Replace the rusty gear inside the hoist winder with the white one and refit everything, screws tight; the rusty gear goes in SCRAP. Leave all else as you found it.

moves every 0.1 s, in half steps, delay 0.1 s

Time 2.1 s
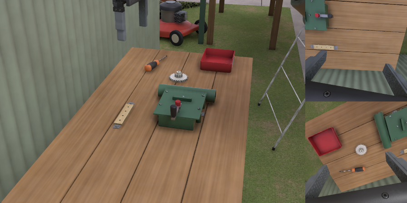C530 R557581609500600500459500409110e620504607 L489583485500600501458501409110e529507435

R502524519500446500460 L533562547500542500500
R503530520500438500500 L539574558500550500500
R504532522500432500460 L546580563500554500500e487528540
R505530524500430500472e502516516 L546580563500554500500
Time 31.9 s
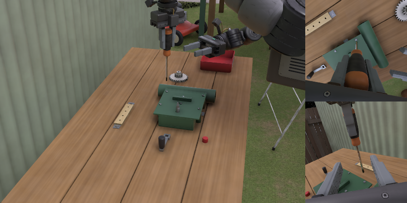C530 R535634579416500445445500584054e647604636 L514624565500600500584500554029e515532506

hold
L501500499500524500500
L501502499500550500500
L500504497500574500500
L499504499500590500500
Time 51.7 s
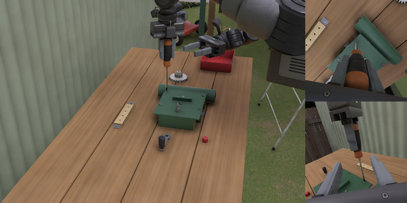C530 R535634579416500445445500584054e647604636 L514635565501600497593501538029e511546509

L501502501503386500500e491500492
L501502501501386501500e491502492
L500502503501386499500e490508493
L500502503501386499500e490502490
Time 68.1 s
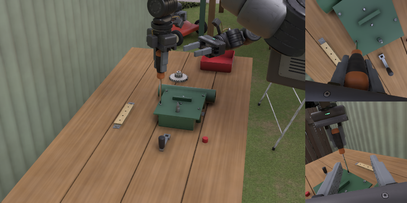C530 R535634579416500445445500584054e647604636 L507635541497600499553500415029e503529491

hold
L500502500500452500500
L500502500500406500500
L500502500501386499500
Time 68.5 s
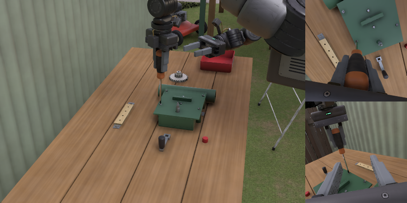C530 R535634579416500445445500584054e647605636 L508635541497600498570500429029e503529491

L501502499503384500500
L501502499503384500500
L500502500503384500500
L501502501501382499500
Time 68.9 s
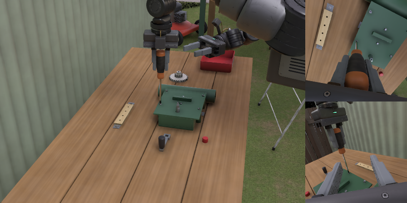C530 R535634579416500445445500584054e647605636 L508635541499600497600501504029e499535490

L501502501501384499500
L501502501503386500500e486524489
L501502501503384500500
L500502503503384500500
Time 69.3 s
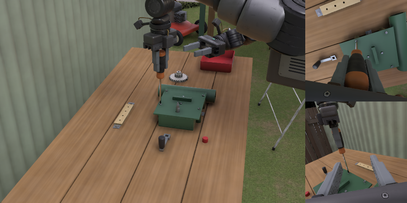C530 R535634579416500445445500584054e647605636 L508635541502600497565501576029e496541488

L500502503503384500500e490514490
L499502501503386500500e494502492
L499502501503386500500
L499502501503384500500e494506492
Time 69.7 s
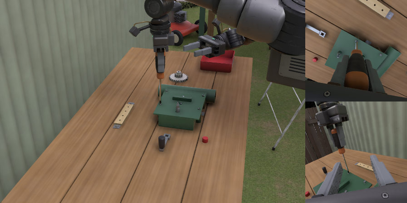C530 R535634579416500445445499584054e647604636 L508635541503600499486501599029e494543486

L499502501503384500500e496502493
L499502501501384501500e496504493
L499502501501386501500e499498496
L497502503501386501500
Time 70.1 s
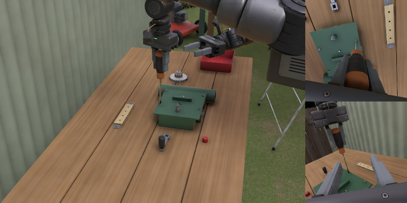C530 R535634578416500445445500584054e647604636 L508635541502600502417501555029e493544484

L497502503501386501500e501496501
L497502500501384501500e501496501
L497500500501394501500
L499494501501446501500
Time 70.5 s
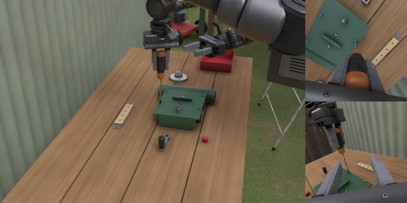C530 R535634579416500445445500584054e647604636 L508635541500600502403500476029e493544485

L499488501501504501500
L500490500501560501500
L501496499500596500500e504476496
L501498499499610499500
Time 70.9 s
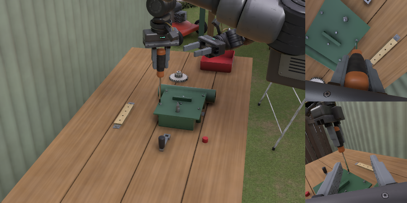C530 R535634579416500445445500584054e647604636 L508634541499600503401500490029e493543484

L501498499500612500500
L501500499500614500500
L501500499500616500500
L500498500499614501500
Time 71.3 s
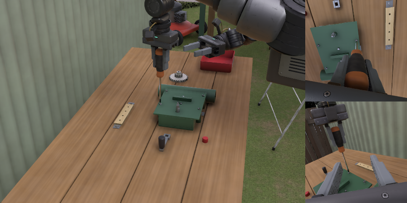C530 R535634579416500445445500584054e647604636 L508634541502600502425500566029e495539484

L500498500499612501500
L501498499500614500500
L500500497500616500500e517474511
L500500497500614500500
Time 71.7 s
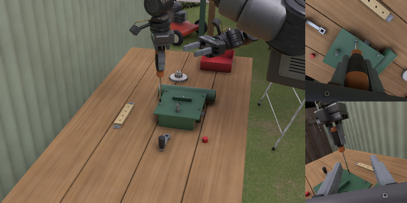C530 R535634579416500445445500584054e647604636 L508633541503600500499500600029e497535486

L499498499500614500500
L500498500500614500500
L500498500500614500500
L501500499500616500500e513486510
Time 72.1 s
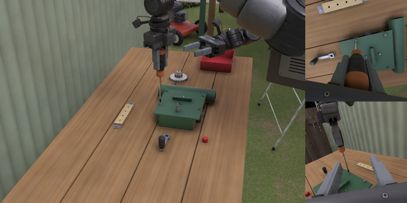C530 R535634579416500445445500584054e647605636 L508633541502600498573500568029e501530489

L499500499500614500500e504500507
L499500499500614500500
L499500499500612500500e503498503
L500498500499616501500e503498503
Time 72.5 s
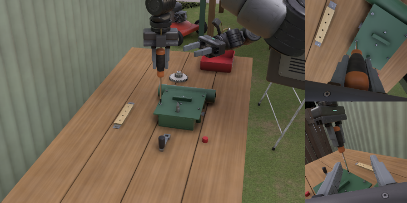C530 R535634579416500445445500584054e647604636 L507633541500600497600500491029e503528491

L500500500497614500500
L500498500499614499500e499500499
L500500500500606500500
L499508499500568500500e494508497
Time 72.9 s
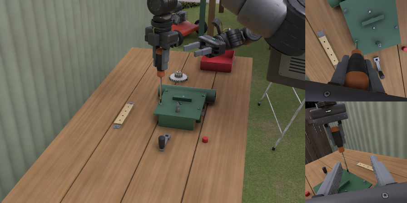C530 R535634579416500445445500584054e647604636 L508633541498600498561500420029e503528491

L499512499500526500500e496512501
L500508500
L500504500
hold
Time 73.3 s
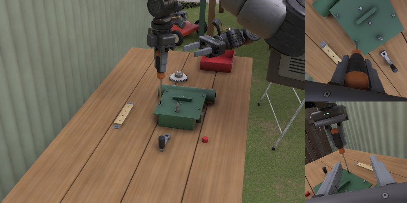C530 R535634579416500445445500584054e647604636 L507635541497600499543500410029e503529491

hold
L500502500500454500500
L500502500500406500500
L500502500501384499500
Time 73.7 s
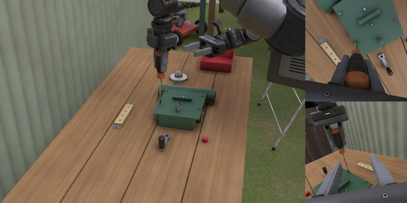C530 R535634579416500445445500584054e647604636 L508635541497600498561500421029e502530491

L501502499503384500500
L501502499503384500500
L500502500503384500500e486524492
L501502501501384499500
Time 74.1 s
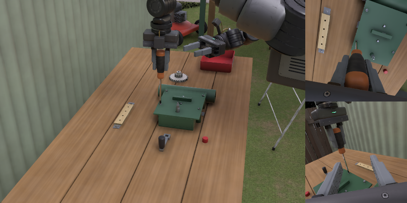C530 R535634579416500445445500584054e647604636 L508635541499600497600500492029e499536490

L501502501501384499500
L501502501503382500500
L501502501503384500500
L500502503503384500500e487524490
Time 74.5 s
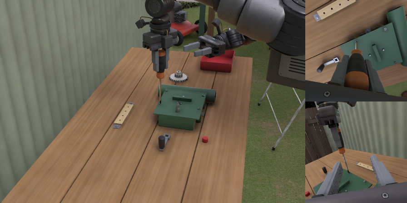C530 R535634579416500445445500584054e647605636 L508635541501600497579501561029e496541488

L500502503503384500500e493506490
L500502503503384500500
L500502503503384500500e491508489
L500502503503384500500e497498494
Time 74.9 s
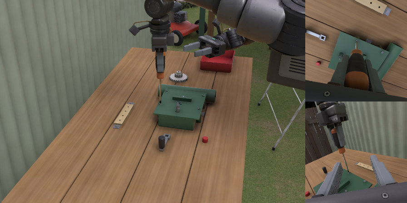C530 R535634578416500445445500584054e647605636 L508635541503600499497501600029e494544486

L499502501503384500500
L499502501501386501500e496504493
L497502503501386501500e497500494
L497502503501386501500e500500500
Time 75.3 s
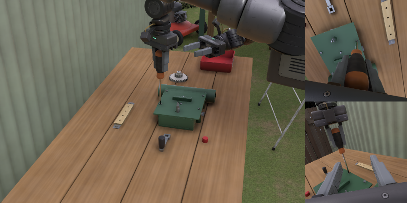C530 R535634578416500445445500584054e647604636 L508635541502600502424501565029e493544484

L499502501501386501500e501496501
L499502501501384501500
L499500501501394501500
L497494500503444500500
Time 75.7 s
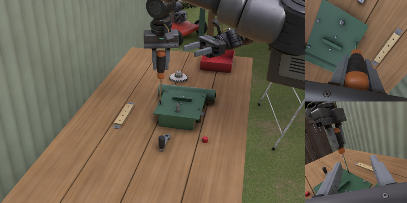C530 R535634579416500445445500584054e647604636 L508635541500600502401500487029e493544485

L497488500503504500500
L500490500501560501500
L503496500499596501500
L503498500499612499500
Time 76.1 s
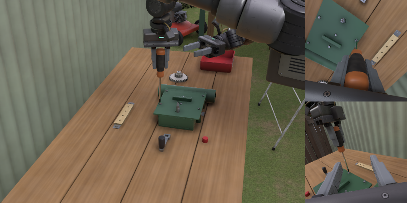C530 R535634579416500445445500584054e647604636 L508633541500600503400500501029e493544484

L501498499499614499500
L499500499500614500500e510474504
L499500499500614500500
L501498499500614500500
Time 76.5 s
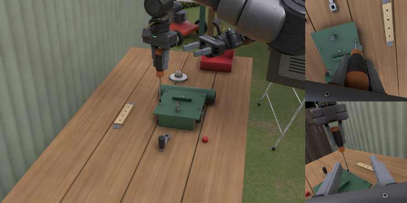C530 R535634579416500445445500584054e647604636 L507633541503600502433500574029e494540484

L503498500500614500500
L501500499500616500500e519474515
L499500499500614500500
L499498499500614500500
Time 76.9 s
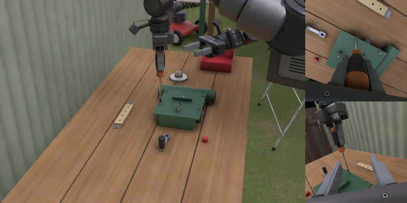C530 R535634579416500445445500584054e647604636 L508633541503600500500500600029e497535487

L501498499500614500500
L501498499500614500500e521472515
L499498499500614500500
L499498499500614500500e511488508
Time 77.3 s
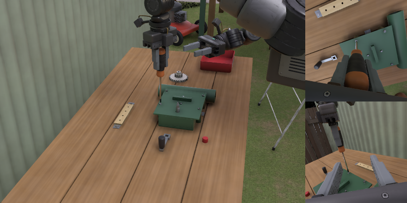C530 R535634579416500445445500584054e647604636 L508633541502600497581500559029e501530490

L499500499500614500500
L499500499500614500500e501500501
L500500500500614500500
L500500500499614499500e499502499
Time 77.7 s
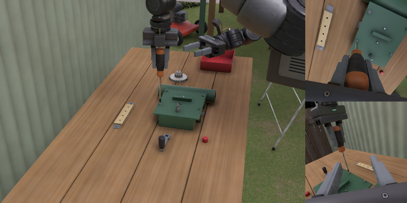C530 R535634579416500445445500584054e647604636 L507633541499600497600500490029e503528491

L500498500500614500500
L500498500500614500500e499498496
L500500500500608500500e493506496
L500508500499568499500
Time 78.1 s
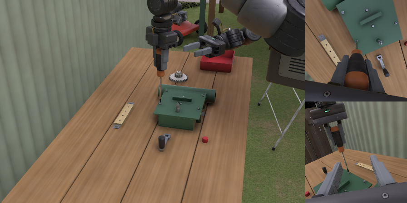C530 R535634579416500445445500584054e647604636 L507633541497600499551500414029e503527491

L500514500500526500500
L500510500
hold
hold
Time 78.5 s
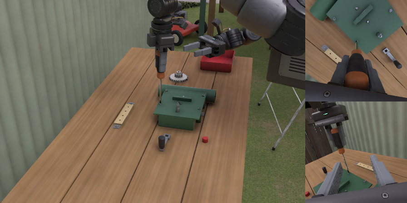C530 R535634579416500445445500584054e647604636 L507635541497600499532500405029e502529491

hold
L500502500500454500500
L500502500500406500500
L500502500501386499500
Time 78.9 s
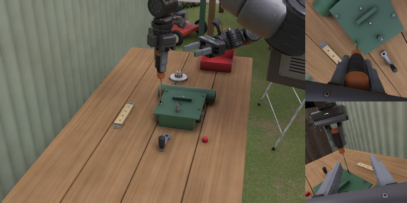C530 R535634579416500445445500584054e647604636 L508635541497600498552500415029e502530491

L500502497503386500500
L501502499503384500500
L500502500501384499500
L501502501501384499500
